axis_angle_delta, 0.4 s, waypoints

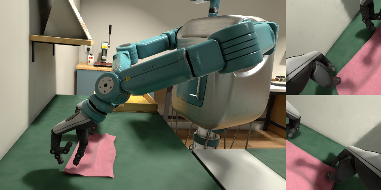R 568 52 827, 6 20 -98, 93 -37 -1, 12, tips 15 28 124, 15 66 125, 6 43 74. L 635 231 828, 2 7 -100, -93 36 0, 12, tips 15 -28 124, 15 -66 125, 6 -44 74. Base. Camera 670 761 1131, -38 -90 -22, -92 37 9

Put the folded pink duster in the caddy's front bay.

right position: -0.1 0.0 0.6; gripper: 2.0; thumb: 0.0 -0.6 0.0; index: 0.0 0.6 0.0; middle: 0.0 0.0 0.1
left position: -0.1 0.0 0.6; gripper: 2.0; thumb: 0.0 0.6 0.0; index: 0.0 -0.6 0.0; middle: 0.0 0.0 0.0
base: 0.0 0.0 0.0
